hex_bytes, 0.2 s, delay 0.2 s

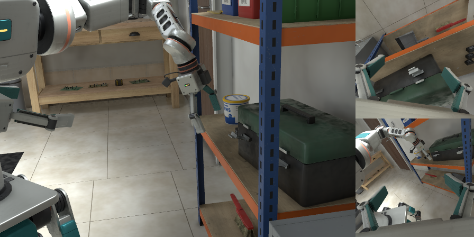R -282 202 778, 43 26 86, 83 27 -49, 144. L 83 395 1219, 33 94 4, 41 -18 89, 144. Camera 551, -2 30 95, 100 5 0

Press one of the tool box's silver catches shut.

8008008008008008000017698598287187B8A2B000
